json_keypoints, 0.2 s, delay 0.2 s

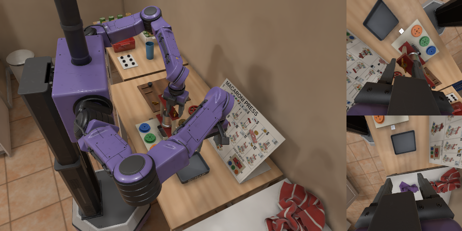R 439 -300 1108, -1 0 -100, 98 21 -1, 70. L 388 -50 1026, 1 1 -100, -76 66 0, 46. Base. Camera 159 -769 1825, 20 64 -74, 97 -24 5
{"right": {"points": [440.0, -300.5, 1227.7, 395.3, -309.6, 1107.9, 483.1, -291.1, 1107.4]}, "left": {"points": [387.0, -50.7, 1146.4, 363.0, -28.3, 1026.4, 412.7, -71.5, 1026.4]}, "base": [0.0, 0.0, 0.000]}

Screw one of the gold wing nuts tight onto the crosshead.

{"right": {"points": [439.9, -300.5, 1227.7, 395.2, -309.5, 1108.0, 483.1, -291.0, 1107.5]}, "left": {"points": [388.4, -51.2, 1147.0, 357.7, -62.7, 1027.0, 418.6, -37.7, 1027.1]}, "base": [0.1, 0.0, 0.000]}
